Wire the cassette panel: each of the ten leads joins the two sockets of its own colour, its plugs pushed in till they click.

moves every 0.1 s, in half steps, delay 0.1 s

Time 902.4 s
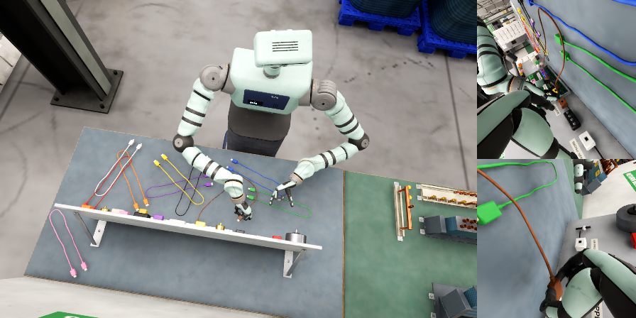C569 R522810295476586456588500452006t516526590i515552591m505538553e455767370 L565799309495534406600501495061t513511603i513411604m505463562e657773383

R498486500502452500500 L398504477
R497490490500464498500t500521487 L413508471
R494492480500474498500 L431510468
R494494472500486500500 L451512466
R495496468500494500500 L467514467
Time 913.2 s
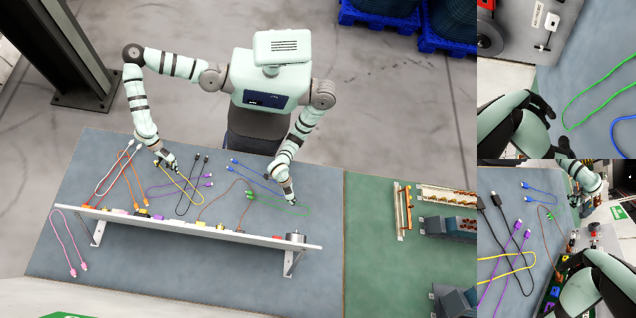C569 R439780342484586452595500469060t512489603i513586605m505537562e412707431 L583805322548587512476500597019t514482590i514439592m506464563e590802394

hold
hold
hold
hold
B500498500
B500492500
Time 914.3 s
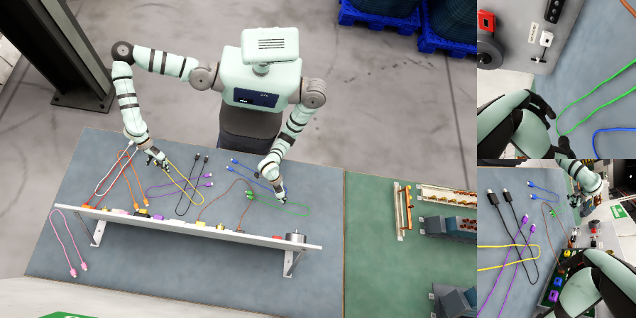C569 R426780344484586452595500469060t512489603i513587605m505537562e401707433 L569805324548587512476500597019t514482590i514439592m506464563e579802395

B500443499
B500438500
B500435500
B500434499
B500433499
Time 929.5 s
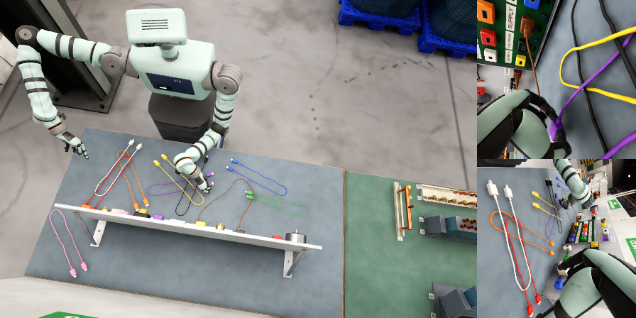C569 R339780356484586452595500469060t512489603i513588604m505537562e312707446 L483819336546587520460500592006t514473590i516447591m506462552e494803407

L488444495500536500500t501493497i501509495e523496484
L485444491500546500500t501491496i502510494
R504498502 L485446489500550500500t501488495i502512493m500500501
R516500497498500500500 L485446491500552500500t502486493i503514491
R531504489494500503500 L483448491500552500500t502484491i504516490
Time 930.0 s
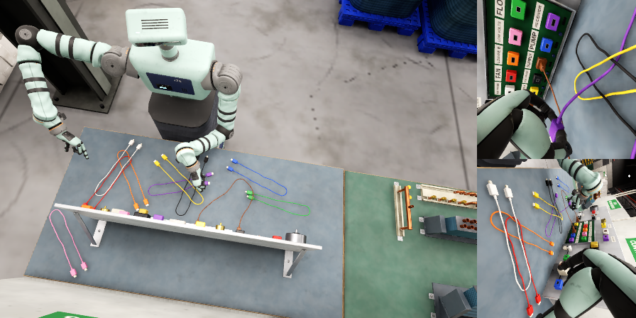C569 R339780356484586452595500468060t512489603i513588604m505537562e312707446 L478804333550587501499500600007t514474590i515448591m506462552e500802402

R555512481490498505500 L479454488500552500500t502482490i504517489e543486462
R576516473488498505500 L476464482500552500500t502480488i504519487e547480458
R589518466484498505500 L474478478500550500500e545478460
R593518466482496506500e492578451 L470488476500546502500t502478487i504520486e545474462
R597518466482496506500e497604446 L466494475500546502500
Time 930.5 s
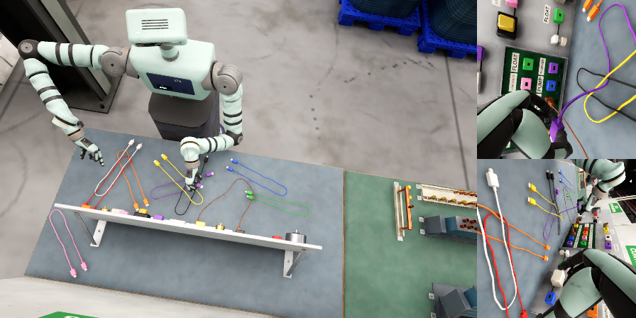C569 R360785348482579442596501471060t512489603i513588604m505537562e309722436 L470795326544586475550500586007t515474591i516448591m506462552e514796391

R601520463482498506500e509624439 L463496471500550502500
R603520459480498506500e525636436 L461500469500552502500
R605520459478498506500e543636434 L463506469500552502500
R607524459478498506500e558628433 L465514471502554502500
R607524459480498506500 L465522471502554502500
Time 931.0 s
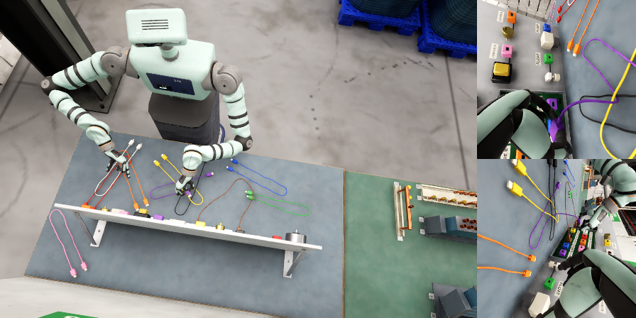C569 R386791337480568429596500473060t512489603i513588604m505537562e315750422 L460796318529586459583499556007t515474591i516448591m506462552e523788383

R607524461480498506500 L468528473500554502500
R607524461481498508500 L470530474500554502500
R605524461481498508500 L470532472500552502500
R603526459480496506500 L469532470500550502500
R589528458480496506500 L475528468500542502500
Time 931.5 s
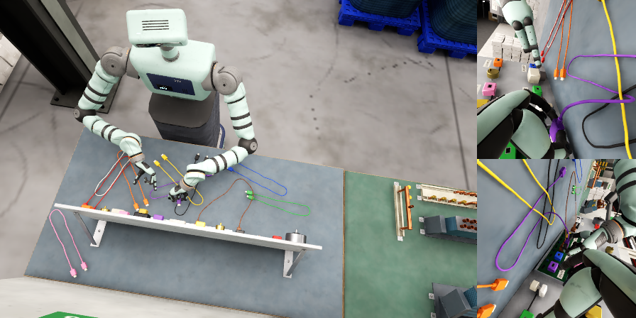C569 R415797325479553418597500475060t512489603i513588604m505537562e338777406 L450804310505587450600499509007t514474591i516448591m506462552e528781375

R570526456480496506500 L479520466500532502500
R550524456480496506500 L483512465500522502500
R530524457482498506500 L489504465
R513520465488498505500 L493500470500502500500
R506514477492498505500 L496498480
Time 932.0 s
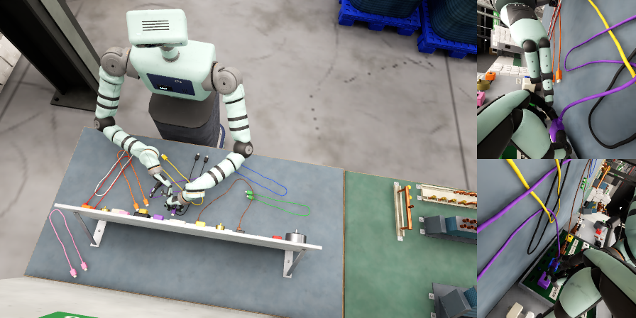C569 R431804312479537410597499477060t512489603i513588604m505537562e358786400 L445809300493587451599500487007t514474591i516448591m506462552e522776368

R501506490 L497498492t502482490i503517489
R500500498498500500500 Lt502487493i502513492m500500499
L500496502t501490496i501510495
hold
hold
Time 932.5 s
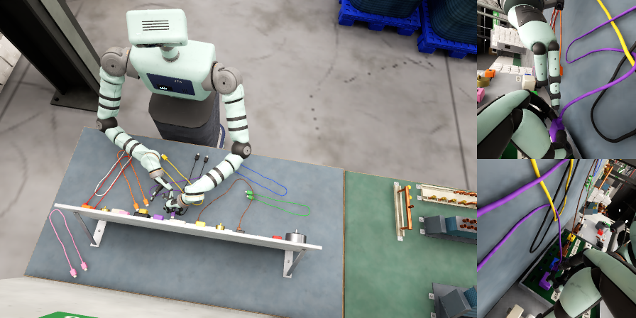C569 R432805310479534408597500477060t512489603i513588604m505537562e360787399 L445809298493587451599500487007t515474591i515448591m506462552e520775367

hold
R498498502
R496498500
hold
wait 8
L498496496496502498500
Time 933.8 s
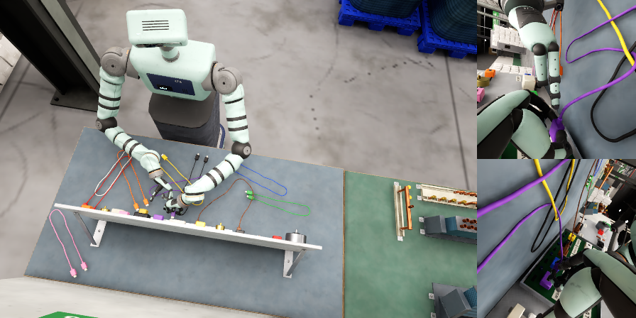C569 R431805310479534408597500477060t512489603i513588604m505537562e360787399 L445809298493587451599500487007t515474591i515448591m506462552e520775367

L497496488494504495500
L497498486494504495500
L499498488494502495500
L499496490
L497496490498500500500
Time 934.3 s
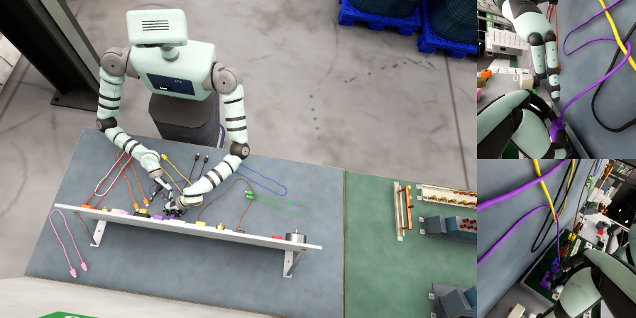C569 R431805310479534409597500477060t512489603i513588604m505537562e360787399 L444809294495584447599496484007t515474591i515448591m506462552e518773366

L497496492
L497496494
Lt499489495i502512494m500501501
L500498498t500487493i503513492
Lt500484492i503515491
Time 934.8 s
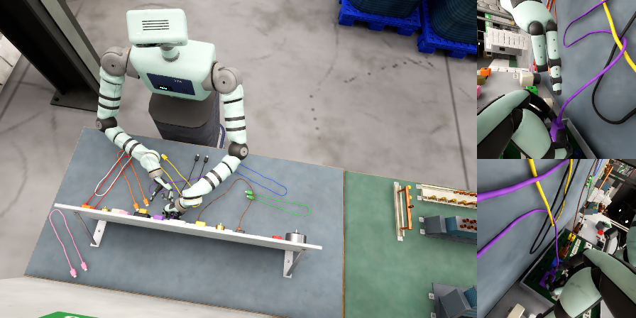C569 R431805310479534408597500477060t512489603i513588604m505537562e360787399 L444809292495584446599495484007t515474591i515448591m506462552e516773365

Lt501482490i504517489
Lt501480489i503518487
Lt501478487i503520485
hold
Li504520486
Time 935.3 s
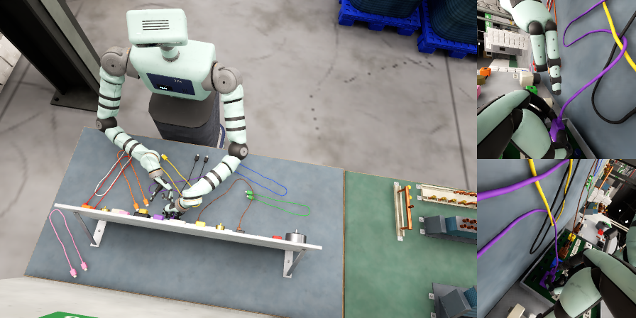C569 R431805310479534408597500477060t512489603i513588604m505537562e360787399 L444809292495584446599495484006t515474591i515448591m506463552e516773365

hold
hold
hold
hold
hold
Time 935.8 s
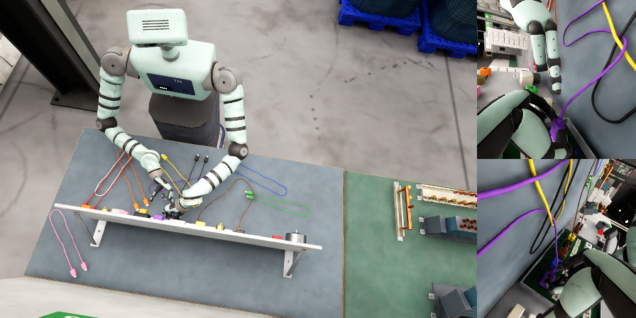C569 R431805310479534408597500478060t512489603i513588604m505537562e360787399 L444809292495584446599495484006t515474591i516448591m506463552e516773365

R499498488
R500500476
R500502472
R500504472
R500502476 L498498500494500501500
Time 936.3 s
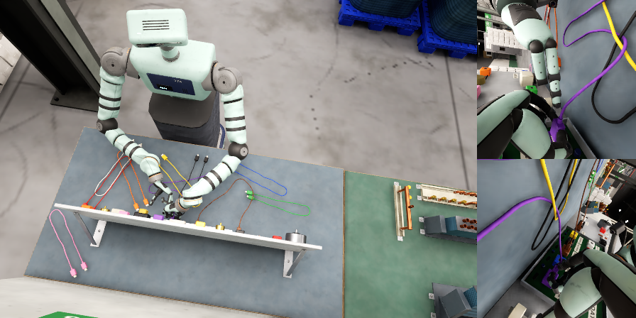C569 R431806304479534408597500477060t512489603i513588604m505537562e362785396 L444809292495584446599495484006t515474591i516448591m506463552e516773365

R501500484 L498498500488500501500
R501498490 L498496498490500501500
R499498490
R495498488 L498496496
R493498489 L498496496
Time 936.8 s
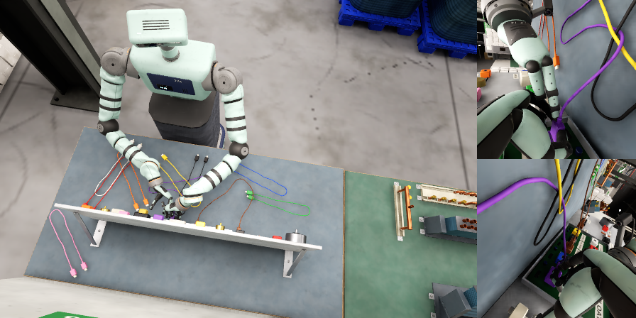C569 R432807300479534408598500478061t512489603i513588604m505537562e364784394 L444809292495581441599495485006t515474591i516448591m506463552e517774366

R491496487 L498496496
R489498483 L497496494
R488498479i500501499m500499500
R488498481m500499500 L498496498
hold
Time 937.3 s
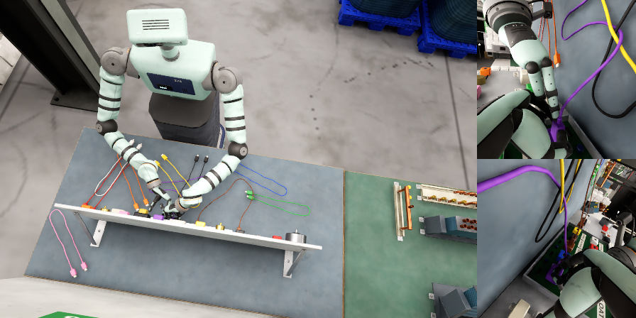C569 R431807298481534408598500480062t512489603i514590603m505537563e363782392 L444809290495581441599495485006t515474591i515448591m506463552e515773365

Ri499500500
hold
Ri498499500
R493498489 L500498500t500483490i503516489
R497494508 Lt500494497i501506497
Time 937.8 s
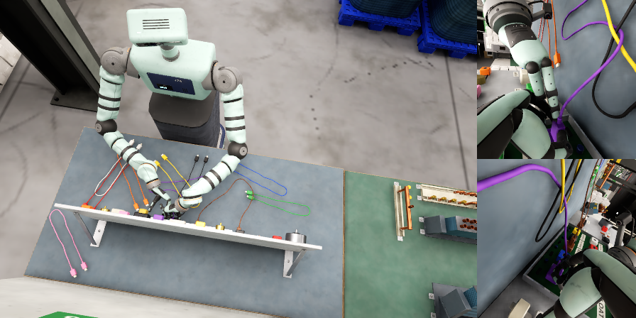C569 R431807298482534408598500480062t512489603i514590603m505537563e363782392 L444809290495581441599495485006t515474591i516448591m506463552e515773365

R501488530i498498500 L502498502t500501500i500499500
R498482552 Lt500501500
R492478567500504500500t500508502i500497501 L502498504t500502500i500498500
R478478570502512500500t501511498i501493497e473518540 L503496512t500503500i500498500
R460482570506522497500t500515493i501489491 L504492520i500498500
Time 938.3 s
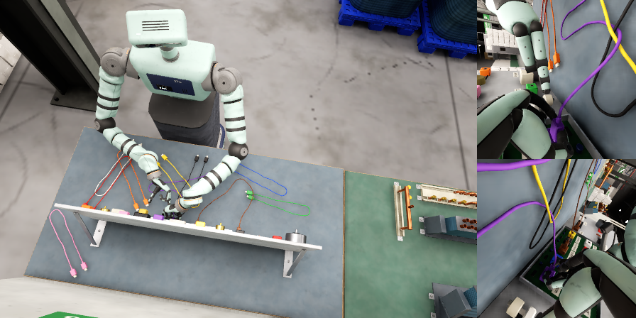C569 R429803310478535409597500476055t512493604i512584605m505536562e359785398 L444809291495581441599495485009t515476591i516446591m506463552e516774365

R438488568510532495500t500513488i500490488 L507484532t499507500i499491500m500501504
R419494563512540495500t500510488i500491488 L514478543t498511501i498487500m500501506
R409496558513546493500t501511493i501491494 L532468545502498500500t498515504i498483504m500501506
R404498556513548493500t500506498i501500500 L552462544504496500500t498516509i498483511m500500505
R402500557511550491500t500509498i501490497m500500498 L574462542504496502500t499515512i499483513m500500504
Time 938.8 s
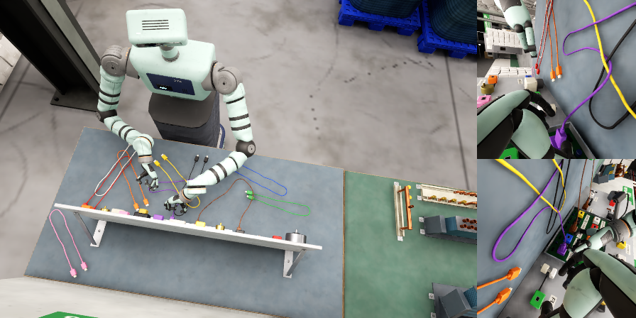C569 R408802327451546426584500445026t513513591i513566592m505536562e354794415 L449804300496581441599495486031t514490594i513430594m506464558e525775369

R402498557511550491500t500504499i500495499m500501500 L592464540504494502500t501517508i500485508e581488537
R402498557511550489500t500506498i501491496m500500499 L602464539504492502500t501512503i501491501
R400500557509550489500t500497500i500501500m500500501e517518559 L606464537504492502500t500507499m500500501
R400500555507550489500t500498500i500498500e517514553 L606466537506494501500t499503499
R398500555507550487500t501506499i501492498m500500498e522514548 L604466539506494501500i500497499
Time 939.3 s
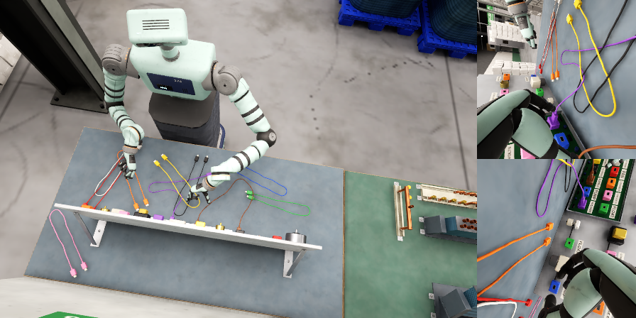C569 R380803343430558459551500414018t513518590i514560590m505536562e357800434 L475794312498583444600497492058t514509603i513414605m506464562e548770380

R398498555505550486500t500499500i500500501m500500501e524512544 L606466539506492501500
R398498557505550486500t500499500i499504501m500500501e523510538 L606466539506492501500
R396500557503550486500t500497501 L606464539504492502500
R396500555501550486500 L604464537504492502500e552448574
R396500555501550486500 L595466534504494500500e540454569
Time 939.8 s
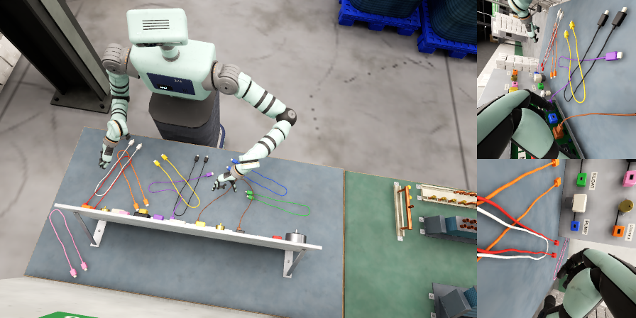C569 R351803358429570494507499400019t513517590i514561591m505536563e362803447 L504786323500585447600499499060t513511603i513412604m506464562e568756399

R396500557499550484500 L585472531504494500500e529462560
R394500557497548484500 L562478523
R394500557497548486500 L539484513502496500500
R394500555495550486500 L519492506502498500500
R394500555493548487500e491498485
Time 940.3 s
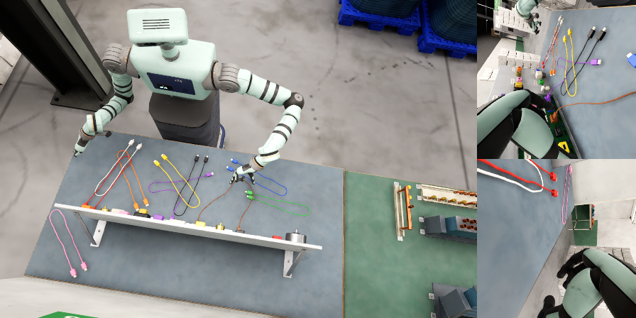C569 R323804374445580522462500407019t513517591i514561591m505536563e366804449 L522780329501587450600500503060t513511603i513412604m506464562e575748414

R404500554493544489500e483496485
R414498550493540491500
R437498536496530494500
R460498522496518498500
R481498512498510500500 L500496502
